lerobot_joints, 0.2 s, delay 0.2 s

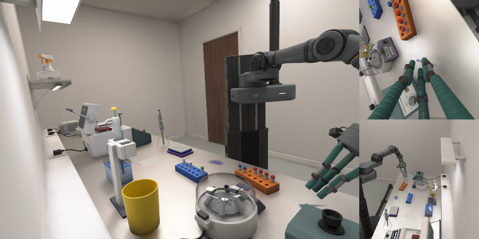R joints 1 -20 81 62 -56 76 -25, 609 -29 54, -14 -59 -79, -74 59 -32, 22. Torso joints 865. Base. Camera 1089 -376 364, -98 -4 -17, -3 100 -8
{"j1.pos": 0.7, "j2.pos": -19.7, "j3.pos": 81.1, "j4.pos": 61.8, "j5.pos": -56.3, "j6.pos": 75.7, "j7.pos": -24.7, "grip.pos": 17, "t1.pos": 865.1, "forward.pos": 0.0, "left.pos": 0.0, "turn_left.pos": 0.0}

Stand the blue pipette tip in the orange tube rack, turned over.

{"j1.pos": 7.1, "j2.pos": -17.9, "j3.pos": 75.2, "j4.pos": 65.5, "j5.pos": -40.0, "j6.pos": 67.5, "j7.pos": -28.4, "grip.pos": 17, "t1.pos": 865.1, "forward.pos": 0.0, "left.pos": -0.1, "turn_left.pos": 0.0}
